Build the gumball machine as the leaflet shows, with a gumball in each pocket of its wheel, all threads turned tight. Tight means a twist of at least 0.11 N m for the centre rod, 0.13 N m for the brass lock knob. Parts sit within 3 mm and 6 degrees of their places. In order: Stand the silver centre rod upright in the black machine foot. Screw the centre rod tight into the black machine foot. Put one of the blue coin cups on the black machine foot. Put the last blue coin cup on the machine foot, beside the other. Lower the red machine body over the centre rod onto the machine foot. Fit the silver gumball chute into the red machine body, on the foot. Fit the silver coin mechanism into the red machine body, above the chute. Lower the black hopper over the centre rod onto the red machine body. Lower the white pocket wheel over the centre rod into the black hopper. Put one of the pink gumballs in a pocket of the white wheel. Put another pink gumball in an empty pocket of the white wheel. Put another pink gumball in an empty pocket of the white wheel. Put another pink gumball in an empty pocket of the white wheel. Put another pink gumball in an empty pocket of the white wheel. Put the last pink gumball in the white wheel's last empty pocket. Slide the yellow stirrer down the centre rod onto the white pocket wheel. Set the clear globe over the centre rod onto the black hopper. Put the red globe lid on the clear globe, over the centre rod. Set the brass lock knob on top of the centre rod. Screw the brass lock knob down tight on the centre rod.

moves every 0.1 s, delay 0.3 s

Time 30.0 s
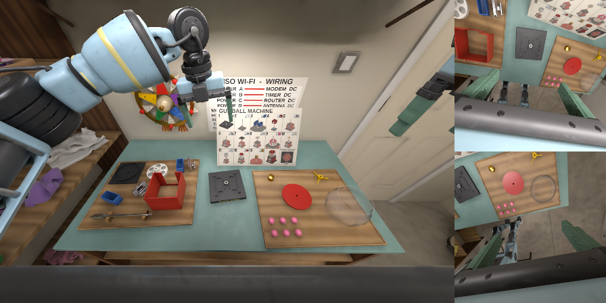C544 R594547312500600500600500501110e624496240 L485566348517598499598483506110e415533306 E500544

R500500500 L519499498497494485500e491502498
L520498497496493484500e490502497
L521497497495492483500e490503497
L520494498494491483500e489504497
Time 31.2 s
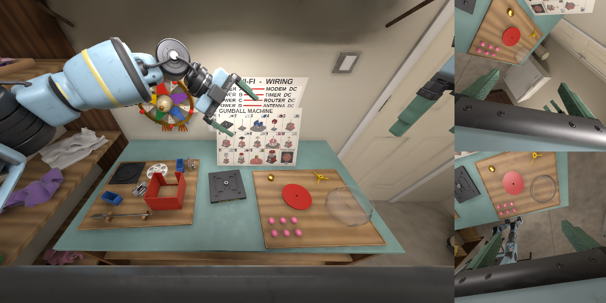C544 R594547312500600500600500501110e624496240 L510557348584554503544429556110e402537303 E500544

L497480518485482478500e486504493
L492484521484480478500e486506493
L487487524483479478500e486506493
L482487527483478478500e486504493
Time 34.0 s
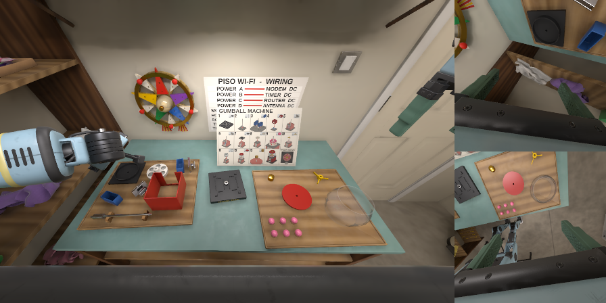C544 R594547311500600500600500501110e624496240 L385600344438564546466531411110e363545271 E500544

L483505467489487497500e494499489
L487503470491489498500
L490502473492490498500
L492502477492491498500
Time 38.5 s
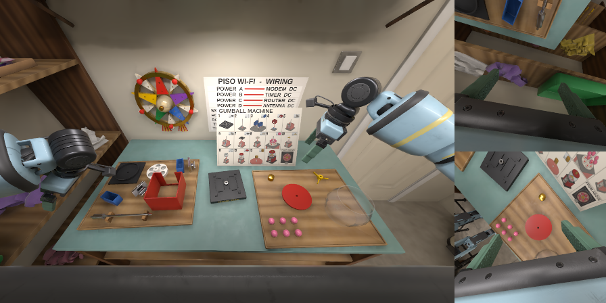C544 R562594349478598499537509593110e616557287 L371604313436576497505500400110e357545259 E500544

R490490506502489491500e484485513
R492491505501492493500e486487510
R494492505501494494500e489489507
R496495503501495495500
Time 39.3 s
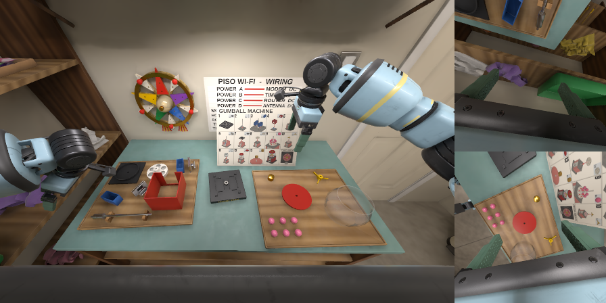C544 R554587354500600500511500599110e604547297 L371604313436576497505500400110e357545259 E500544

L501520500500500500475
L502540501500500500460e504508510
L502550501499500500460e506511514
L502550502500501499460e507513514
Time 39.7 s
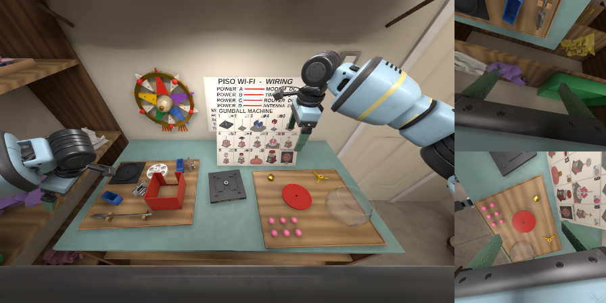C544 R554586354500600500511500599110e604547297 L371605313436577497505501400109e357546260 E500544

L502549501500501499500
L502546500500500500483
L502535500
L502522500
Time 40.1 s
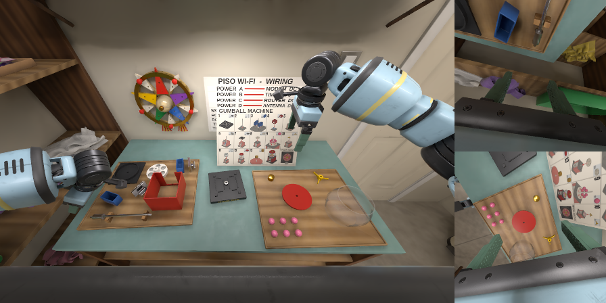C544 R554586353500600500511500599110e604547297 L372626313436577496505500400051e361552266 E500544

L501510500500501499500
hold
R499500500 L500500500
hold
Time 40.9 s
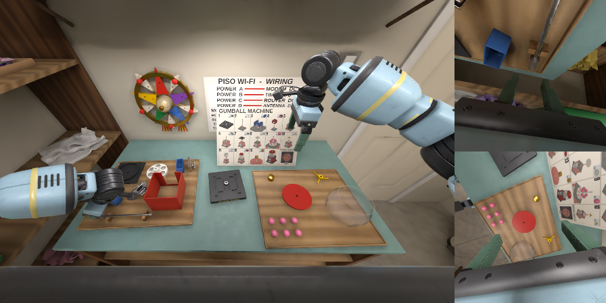C544 R554586353500600500511500599110e604547297 L373640313436577497504499400042e363556269 E500544

L488524499
L491524499
L495521499
L498515500
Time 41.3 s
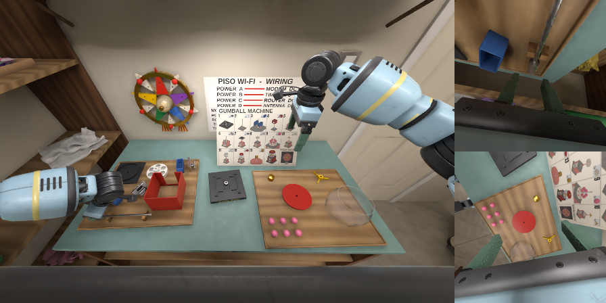C544 R554586354500600500511500599110e604547297 L369647313436577496505499400042e363559269 E500544

L500509500e504501504
hold
hold
L500502499
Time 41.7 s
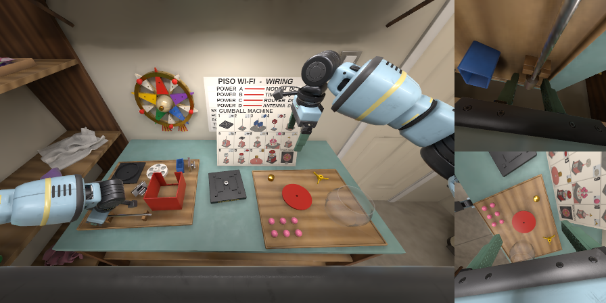C544 R554586354500600500511500599110e604547297 L367654313436577496505499400042e365562271 E500544

L500500500500500500460
L500500500500500500460
L500500500500500500464
hold
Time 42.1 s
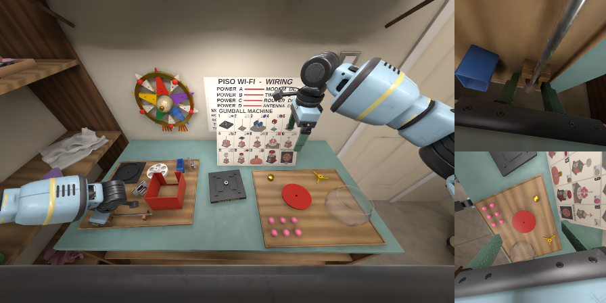C544 R554587354500600500511500599110e604547298 L368655313436577497505499400036e365562271 E500544

hold
hold
L500492500
L502483501
L509473503501500497500
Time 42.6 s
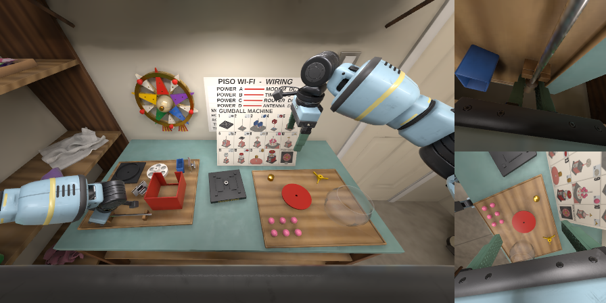C544 R554587354500600500511500599110e604547298 L368655313436577497505499400020e365562271 E500544

L518465505501499493500
L527460508501499490500
L532459510501500489500
L534460511501500489500
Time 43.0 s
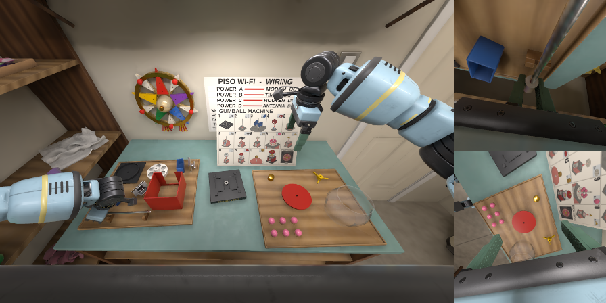C544 R554587354500600500511500599110e604547298 L370646314438579497504500400020e362557268 E500544

L536462511501499488500e501484504
L539468512501499486500e503486507
L542474513502499485500e505490509
L545481514502499484500e507494512
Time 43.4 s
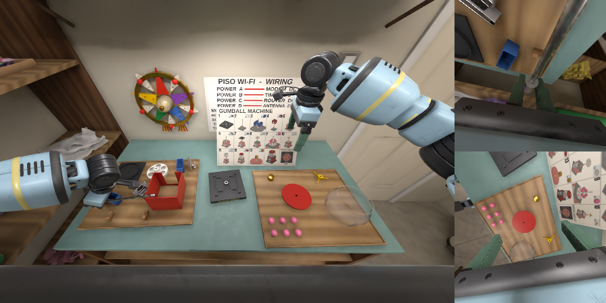C544 R554587354500600500511500599110e604547298 L384628318452588499505501400020e362551268 E500544

L548486515502500483500e509496514
L552493515501500482500e511500516
L554496516502499481500e513502517
L555500516502499481500
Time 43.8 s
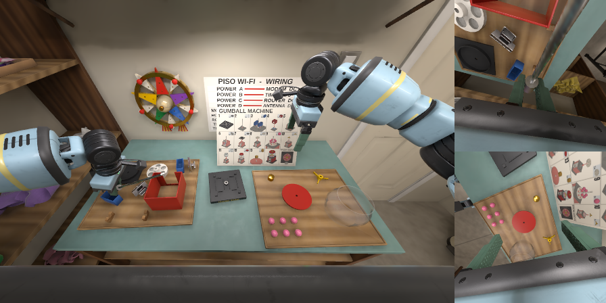C544 R554586353500600500511500599110e604547297 L406617325477597501507503400020e365547273 E500544

L556501517502499481500
L556500517502499480500
L555499517502499480500
L555499516502499480500e516510515
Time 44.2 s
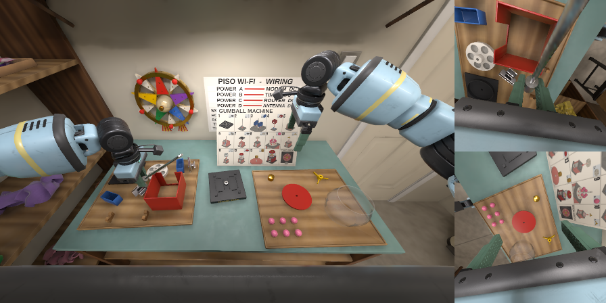C544 R554586354500600500511500599110e604547297 L427616331501600503509503400020e371549281 E500544

L555500516502500481500e517511515
L554503517502500481500e518515515
L552508516502499481500e519520513
L549512515502499482500e520524511
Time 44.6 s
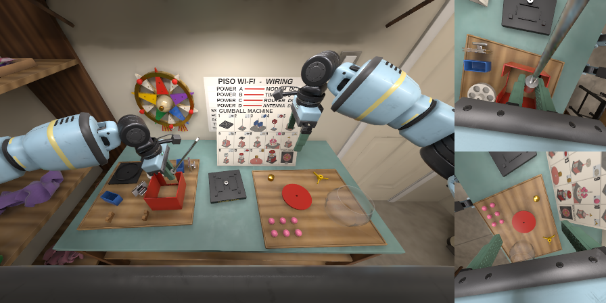C544 R554586354500600500511500599110e604547297 L451616339530595506511503401020e378554288 E500544

L546517514502499483500e522527510
L544527513501499484500e524532509
L542531513501499485500
L540534513502499486500
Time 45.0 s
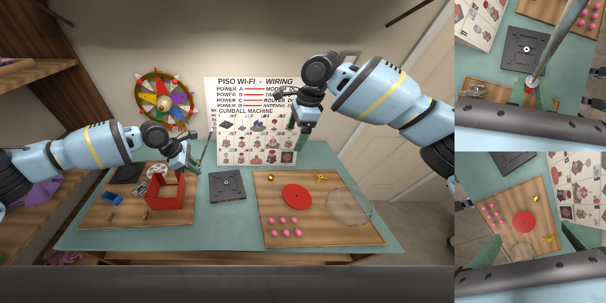C544 R554586354500600500511500599110e604547298 L474620346554584508512502401020e387564294 E500544

L537536511502499487500
L527533507501499490500
L515527504501499494500
L505516502
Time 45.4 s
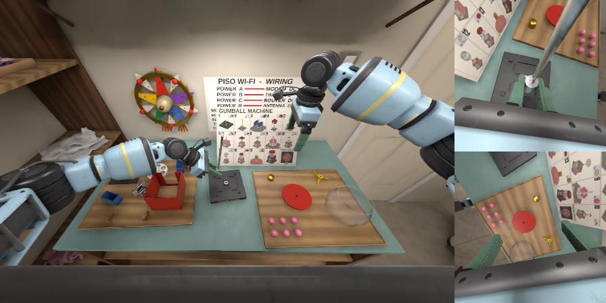C544 R554586354500600500511500599110e604547297 L492633351571570510514500401020e400580295 E500544

R500500500
hold
L500501500
hold
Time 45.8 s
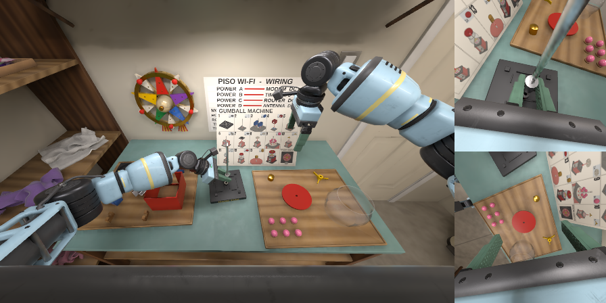C544 R554586354500600500511500599110e604547297 L498642353576564511514500401020e405587294 E500544

hold
L497502500
L495503500499501499500
L496503500
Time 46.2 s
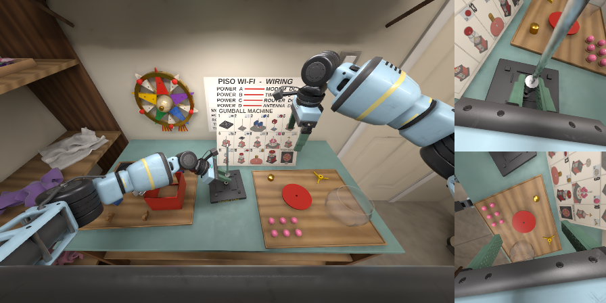C544 R554586354500600500511500599110e604547297 L498642353576564511514500401020e405587294 E500544

L499501500500500500500
hold
hold
hold
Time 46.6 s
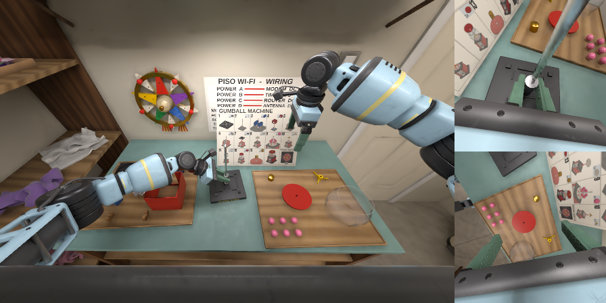C544 R554586354500600500511500599110e604547297 L497643353576564510514500401020e405588293 E500544

hold
L500500499
L500501499
L500503500
L500504500
L500505500
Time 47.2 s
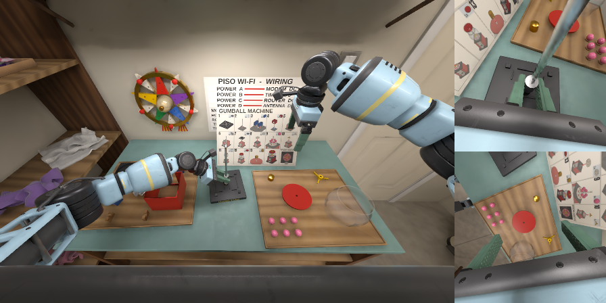C544 R554586354500600500511500599110e604547297 L496644353576564510514500401020e404588293 E500544

L500505500
L500504500
hold
L500502500
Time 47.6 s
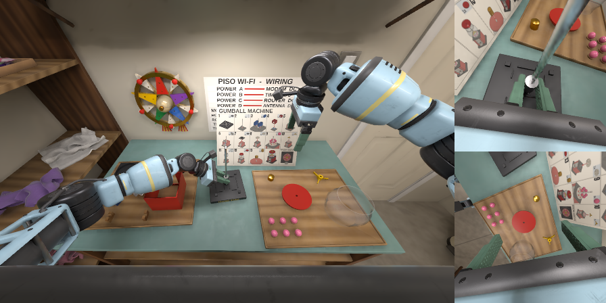C544 R554586354500600500511500599110e604547297 L496646353576564510514500401020e405589293 E500544

hold
hold
L500502500500499500518
hold
L501501500500500500500
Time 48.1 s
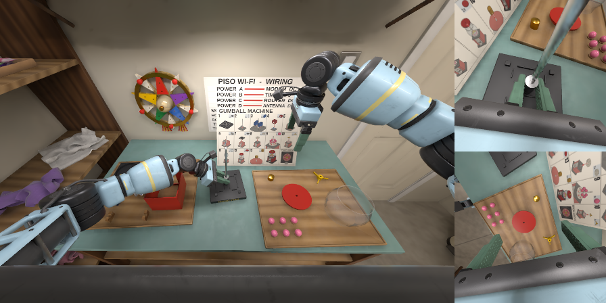C544 R554587354500600500511500599110e604547298 L497646353576564511514500401020e406589293 E500544

Le500496502
hold
hold
hold
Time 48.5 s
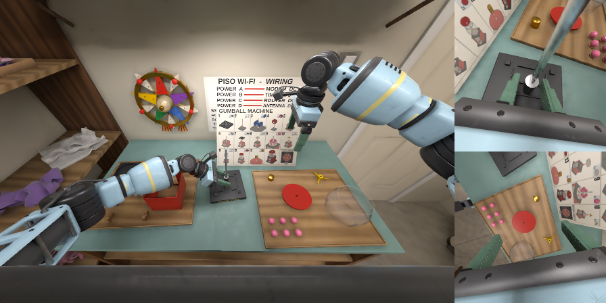C544 R554586354500600500511500599110e604547297 L497647353576564511514500401038e406588293 E500544

R493500500500497500496
R485500500500494500484
R471501500500489500500
R460501499500485500486
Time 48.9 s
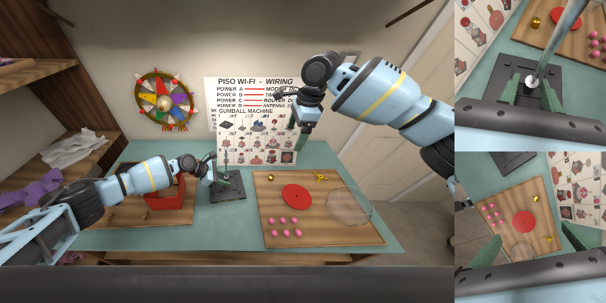C544 R553586354500600500509500600109e603547298 L497646353576564511514500401038e405588293 E500544

R453501499500482500500e470497514
R451501499500481500487e467496514
R451501499501481500500e465497513
R451502500501482500488e463498512
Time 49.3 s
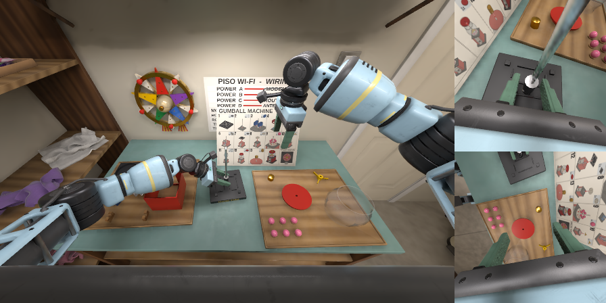C544 R534587354500600500484500599074e593547303 L497647353576564511514500401038e406588294 E500544

R451501500500482500500
R451502499500481500489
R454503499501482500500
R460507500501485500496
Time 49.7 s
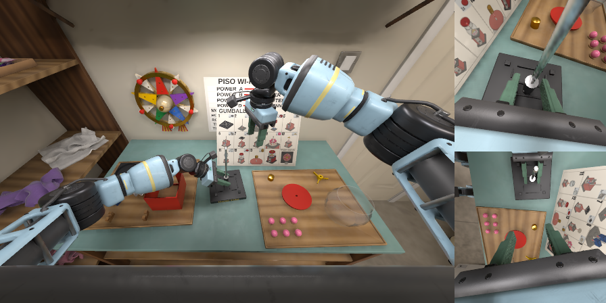C544 R516587353500600500460500592055e576545308 L497647353576564511514500401038e405588293 E500544

R470515500500489501500
R480522500500493501500
R491527501500496500500 L500500500
R497529500
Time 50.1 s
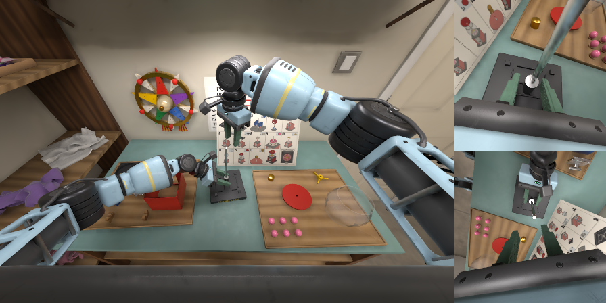C544 R498591353500600500440500580040e561547310 L497646353576564511514500401038e406588294 E500544

R500523500e502509499
R500515500
R500506500
R500503500
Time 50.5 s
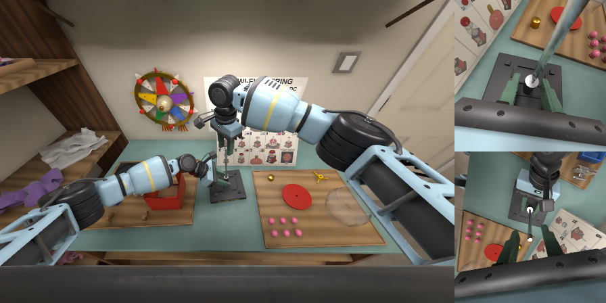C544 R496603353500600500438500578040e559552310 L497646353576564511514500401038e405588293 E500544

hold
hold
R500502500500500500489
R500504499500500500479
R500505499
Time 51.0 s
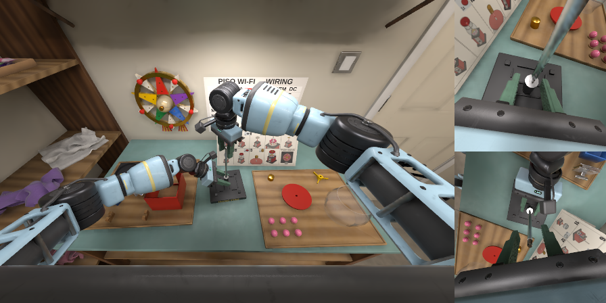C544 R496604353500600500438500578040e559553310 L497647353576564511514500401038e405588293 E500544

R500504500500497500500
R500503500500481500500
R500501500500463500500
R500500500500454500500
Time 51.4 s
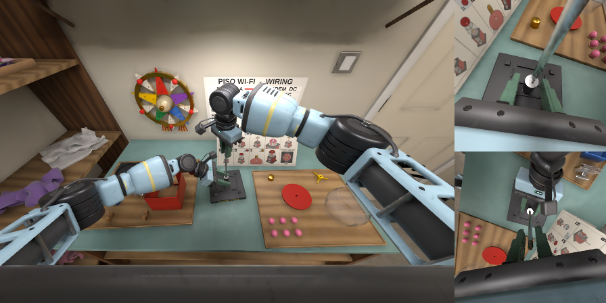C544 R496606353500600500437500578019e559554310 L497647353576564511514500401038e405588294 E500544

R500500500500453500500e501496501
R500500500500452500500
R500500500501456500500
R500499500501473500500
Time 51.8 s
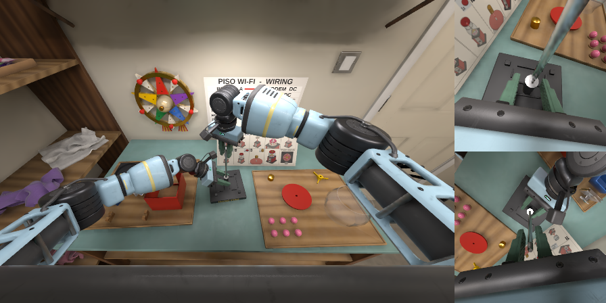C544 R495606353500600500406500533019e560553310 L497647353576564511514500401038e405588294 E500544

R500500500500490500500
R500500500
R500500500500500500481
hold
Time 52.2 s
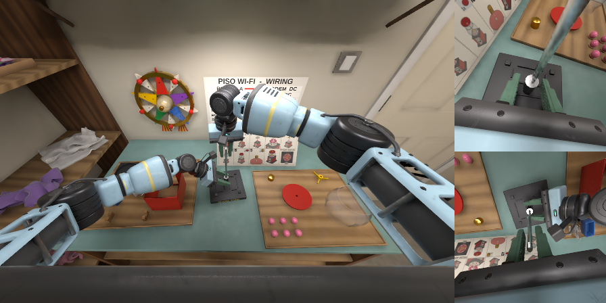C544 R496606353500600500402500483019e560553310 L497646353576564511514500401038e405588293 E500544

hold
hold
R499500500500504500500
R499500500500522500500
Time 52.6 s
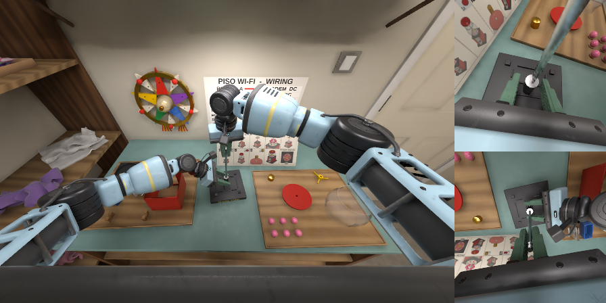C544 R496606353500600500402500482007e560553310 L497646353576564511514500401038e405588293 E500544

R499500500500542501500e500499500
R500500500500551501500
R500500500500552501500
R499500500500552501500
